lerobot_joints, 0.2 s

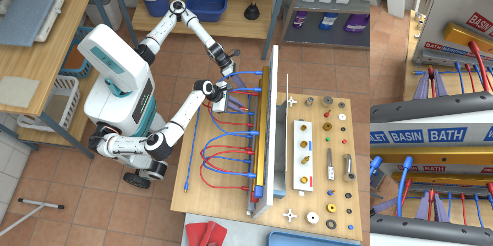R joints 117 1 -99 81 -99 67 -99, 569 121 1005, 61 22 -76, 14 -97 -17, 16. L joints 115 77 -123 116 -108 35 -113, 558 307 876, 69 -28 -67, 13 -86 49, 16. Torso joints 250. Base. Camera 607 -512 2159, -20 38 -90, 95 31 -8
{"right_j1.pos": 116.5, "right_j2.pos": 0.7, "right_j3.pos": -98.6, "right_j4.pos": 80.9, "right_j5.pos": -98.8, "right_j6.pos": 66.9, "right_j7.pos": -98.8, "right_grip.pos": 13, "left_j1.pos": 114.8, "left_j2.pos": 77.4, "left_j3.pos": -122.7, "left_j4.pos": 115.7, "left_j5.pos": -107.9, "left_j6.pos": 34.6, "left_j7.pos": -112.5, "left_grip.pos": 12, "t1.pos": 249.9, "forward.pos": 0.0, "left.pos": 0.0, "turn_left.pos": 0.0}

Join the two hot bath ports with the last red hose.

{"right_j1.pos": 114.0, "right_j2.pos": -0.3, "right_j3.pos": -100.1, "right_j4.pos": 77.9, "right_j5.pos": -100.4, "right_j6.pos": 64.7, "right_j7.pos": -100.0, "right_grip.pos": 0, "left_j1.pos": 114.2, "left_j2.pos": 76.2, "left_j3.pos": -122.7, "left_j4.pos": 115.0, "left_j5.pos": -108.6, "left_j6.pos": 34.0, "left_j7.pos": -111.4, "left_grip.pos": 0, "t1.pos": 250.0, "forward.pos": -0.1, "left.pos": -0.2, "turn_left.pos": 0.0}
